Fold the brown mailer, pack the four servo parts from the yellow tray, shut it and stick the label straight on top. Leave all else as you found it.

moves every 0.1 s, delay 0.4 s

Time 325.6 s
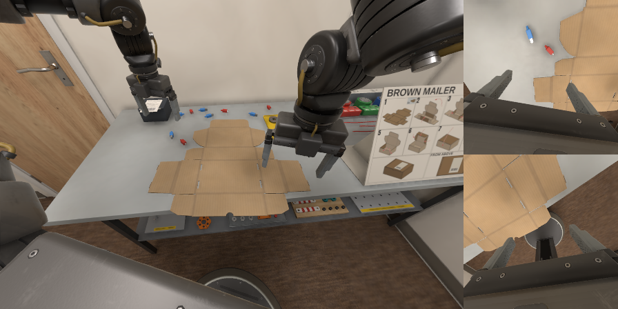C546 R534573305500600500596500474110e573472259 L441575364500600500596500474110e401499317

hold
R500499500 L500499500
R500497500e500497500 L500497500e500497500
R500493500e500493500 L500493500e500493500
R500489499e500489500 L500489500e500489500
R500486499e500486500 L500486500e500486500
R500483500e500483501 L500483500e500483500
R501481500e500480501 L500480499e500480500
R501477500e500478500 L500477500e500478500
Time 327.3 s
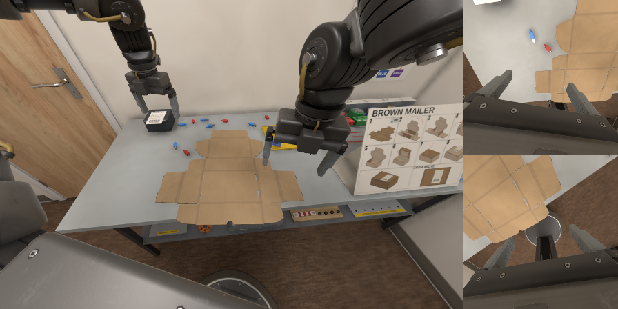C546 R534571305500600500596500474110e573471258 L441573364500600500596500474110e401497317

R500476500e500477499 L500476500e500477500
R500478500e500478500 L501478499e500478500
R500478500e500478500 L501478499e500478500
R500479500e500478500 L500478500e500478500
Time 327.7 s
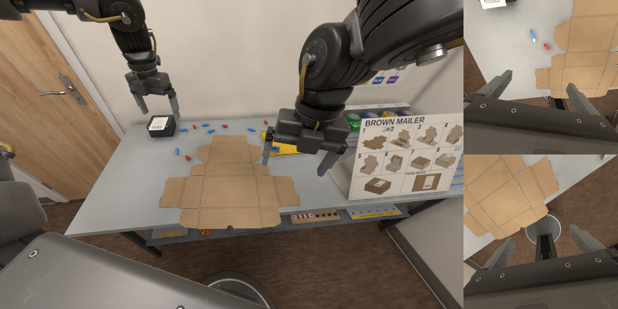C546 R534572305500600500596500474110e573472258 L441573364500600500596500474110e401498317

R500479500e500478500 L500479500e500479500
R500479499e500479500 L500480500e500479500
R500479499e501479500 L500479500e500479500
R500479500e500479500 L500479500e500479500
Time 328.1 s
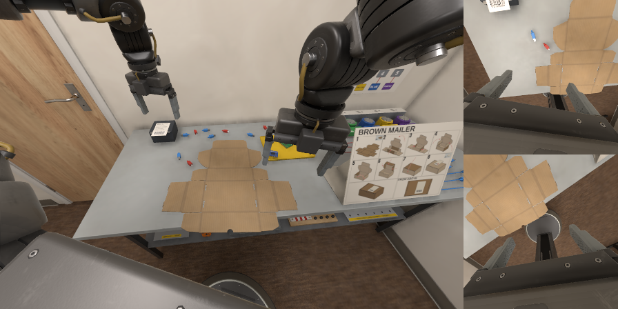C546 R534571305500600500596500474110e573470258 L441573364500600500596500474110e401497317

R501480500e500479501 L500479500e500479500
R501478500e500478500 L500478500e500479500
R500477500e500478500 L500477500e500478500
R500478500e500478500 L500478499e500479500
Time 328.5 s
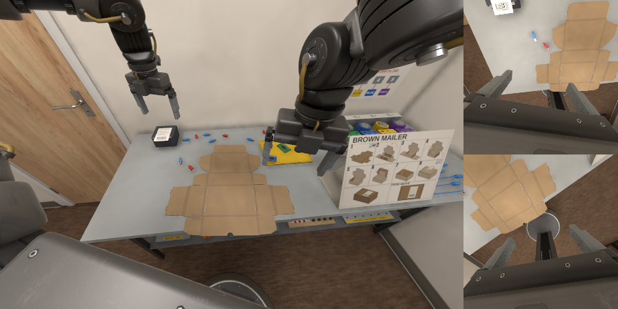C546 R534572305500600500596500474110e573471258 L441573364500600500596500474110e401497317

R500478500e500478500 L500478499e500478500
R500478500e500478500 L500478500e500478500
R500479500e500478500 L500479500e500478500
R500479499e500479500 L500478500e500479500
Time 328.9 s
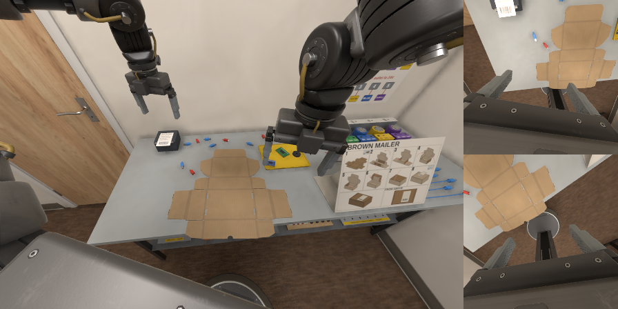C546 R534571305500600500596500474110e573471258 L441573364500600500596500474110e401497317

R500479500e500479500 L500479500e500479500
R500478500e500479500 L500479500e500479500
R500478500e500478500 L500478500e500478500
R500478500e500478500 L500477500e500478500
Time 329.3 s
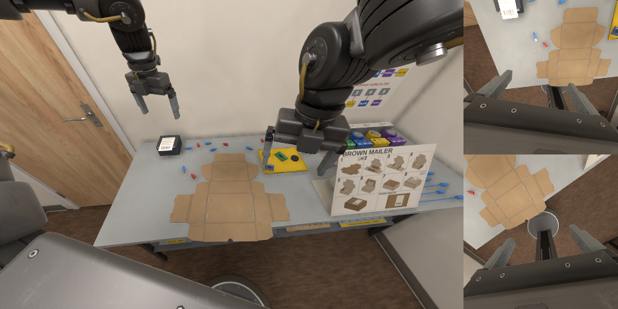C546 R534572305500600500596500474110e573471258 L441573364500600500596500474110e401497317

R500478499e500478500 L501478499e500478500
R500479499e500478500 L501479499e500478500
R500479500e500479500 L500479500e500479500
R501480500e500479501 L500480500e500480500
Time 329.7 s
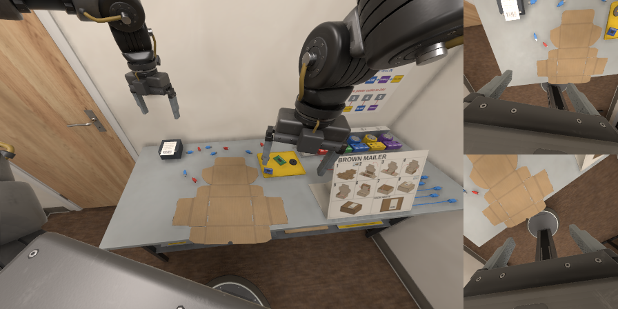C546 R534571305500600500596500474110e573472258 L441573364500600500596500474110e401498317

R500478500e500479500 L500479500e500479500
R500478500e500478500 L500478500e500478500
R500478500e500478500 L500477500e500478500
R500479499e500478500 L500478500e500478500
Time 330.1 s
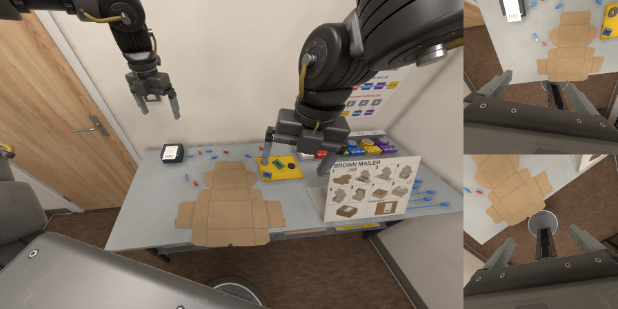C546 R534572305500600500596500474110e573472259 L441573364500600500596500474110e401498317

R500480499e500479501 L500480500e499479500
R500482500e500480502 L500482500e499480501
R501486500e500482503 L500486499e498483502
R500489500e500486502 L500489500e499488501
